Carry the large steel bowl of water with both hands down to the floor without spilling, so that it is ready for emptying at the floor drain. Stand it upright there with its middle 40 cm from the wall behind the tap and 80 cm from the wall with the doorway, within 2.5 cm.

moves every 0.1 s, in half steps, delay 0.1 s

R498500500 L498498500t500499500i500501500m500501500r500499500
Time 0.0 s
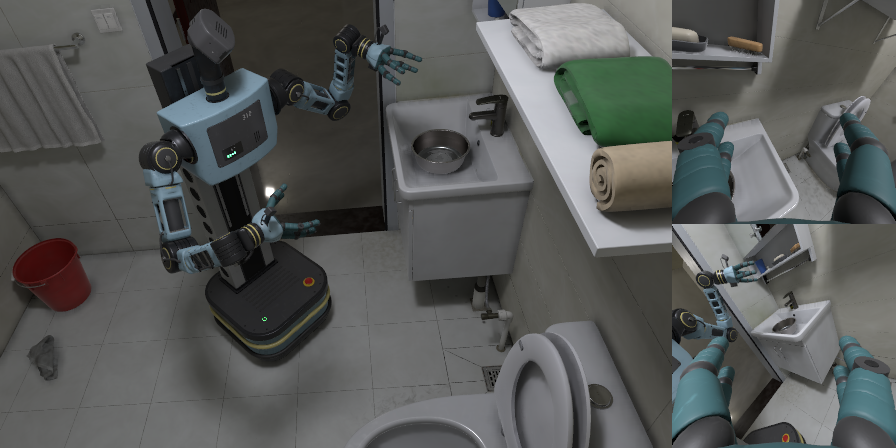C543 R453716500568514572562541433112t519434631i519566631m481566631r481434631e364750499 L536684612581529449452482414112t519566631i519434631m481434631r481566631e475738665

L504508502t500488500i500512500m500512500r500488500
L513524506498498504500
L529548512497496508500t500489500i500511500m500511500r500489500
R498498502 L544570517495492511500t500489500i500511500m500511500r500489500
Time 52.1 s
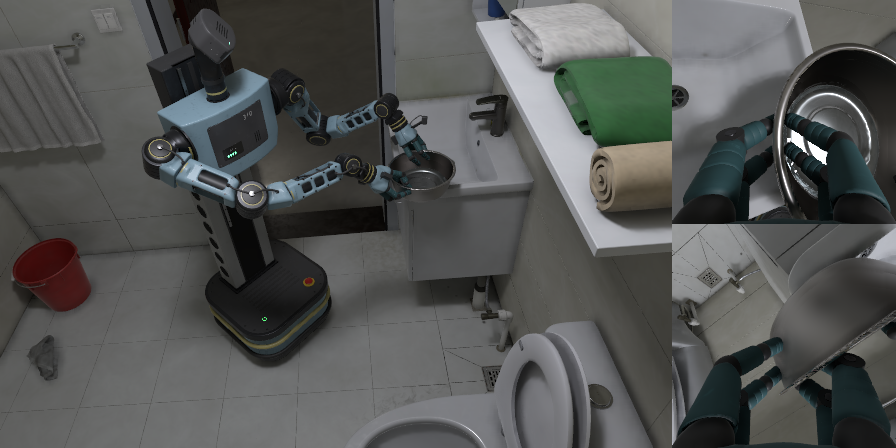C543 R529761563576563513527451583002t519493629i519511627m481506630r481492630e418724522 L548763605551579467481473405000t519507629i519495630m481493629r481507629e458755651

Ri500484493
Ri500484493 Lt500480488
hold
hold
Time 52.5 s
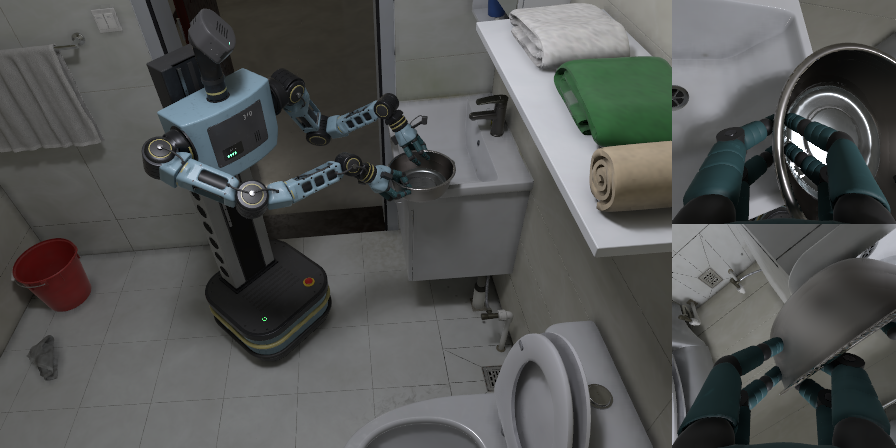C543 R529761563576564513527451583002t519493628i519512627m481506630r481492630e418724522 L548763605551579467481473405000t519507629i519495630m481493629r481507629e458755651

hold
hold
hold
hold
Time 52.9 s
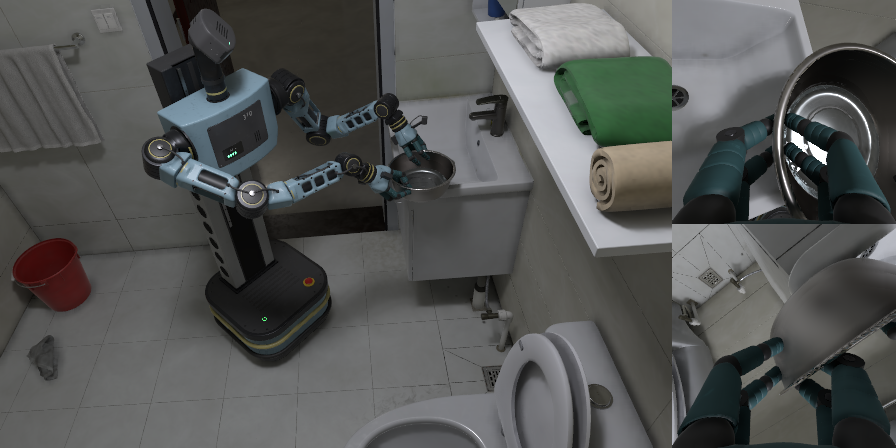C543 R529760563576564513527451583002t519493628i519512627m481506630r481492630e418724522 L548763605551579467481473405000t519507629i519495630m481493629r481507629e458755651

Ri500485494m500469476r500532478
hold
hold
hold
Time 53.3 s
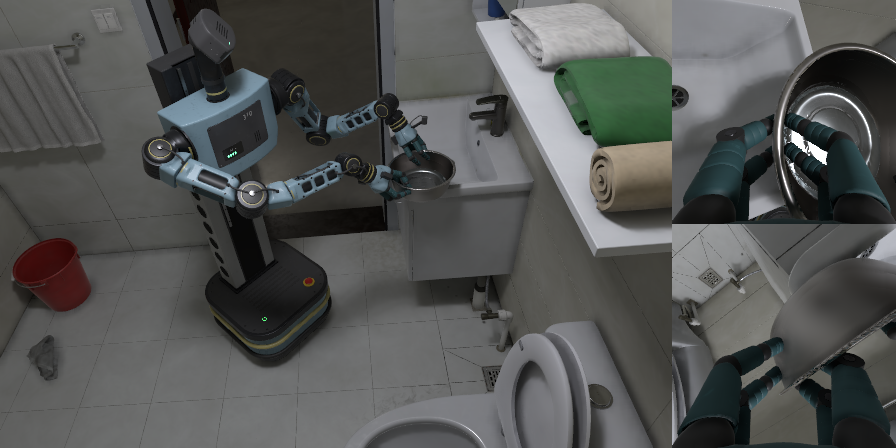C543 R529760563576564513527451583002t519493628i519512627m481506630r481493630e418724522 L548763605551579467481473405000t519507629i519495630m481493629r481507629e458755651

hold
hold
hold
hold
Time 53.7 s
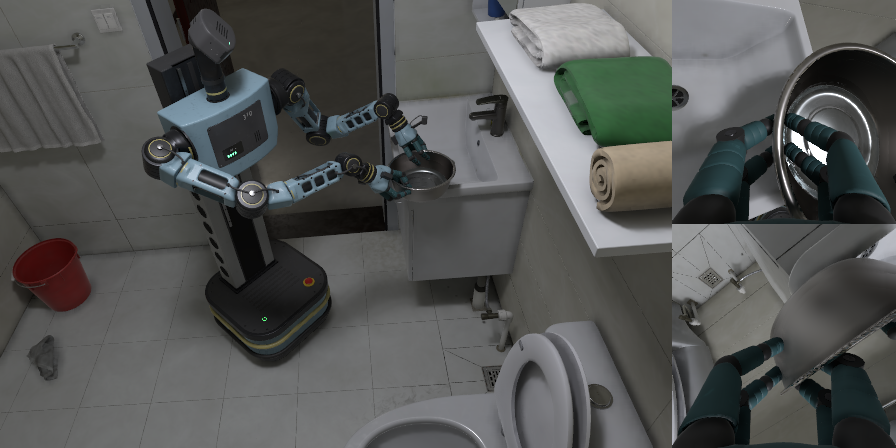C543 R529760563576564513527451583002t519494628i519512627m481506630r481493630e418724522 L548763605551579467481473405000t519507629i519495630m481493629r481507629e458755651

hold
hold
Ri500486495m500468476r500532477
hold
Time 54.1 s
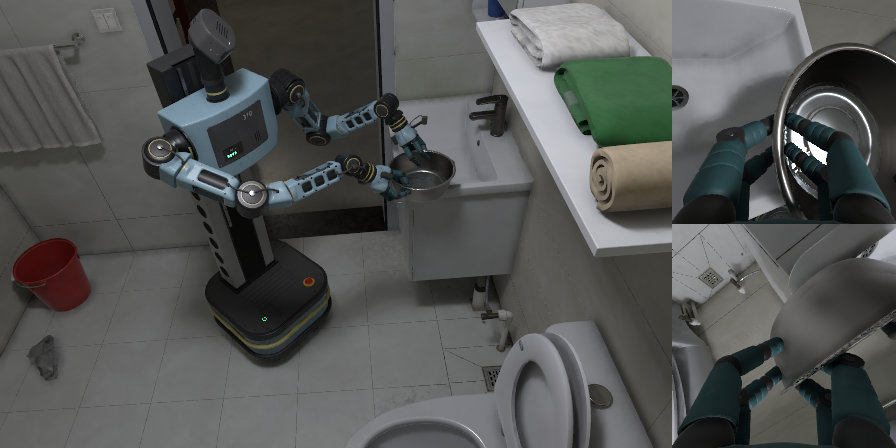C543 R529760563576564513527451583002t519494628i519512628m481506630r481493630e418724522 L548763605552579467481473405000t519507629i519495630m481493629r481507629e458755651

hold
hold
hold
hold
